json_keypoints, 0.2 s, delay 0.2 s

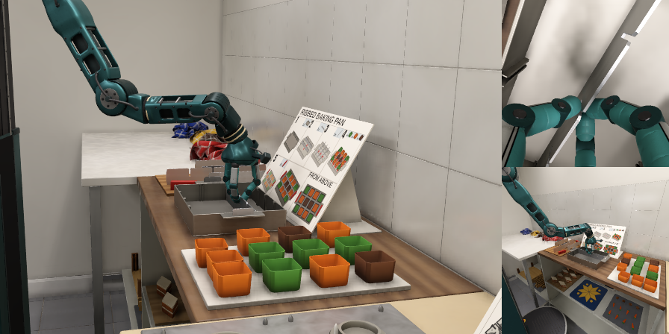R 556 -106 50, -3 1 -100, -98 -19 3, 5, tips 0 -14 152, 8 5 151, -8 4 152. Base. Camera 498 -1560 424, 6 98 -20, 100 -6 2
{"arm": {"points": [560.0, -106.8, 169.6, 568.2, -103.6, 49.3, 544.2, -108.3, 50.1], "thumb": [0.0, -13.7, 152.3], "index": [7.9, 4.5, 150.6], "middle": [-7.8, 4.5, 151.5]}, "base": [0.0, 0.0, 0.000]}

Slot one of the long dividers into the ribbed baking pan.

{"arm": {"points": [559.9, -106.7, 184.6, 570.0, -103.3, 64.3, 542.4, -108.8, 65.1], "thumb": [0.0, -13.9, 151.7], "index": [9.5, 5.3, 149.8], "middle": [-9.4, 5.3, 150.7]}}
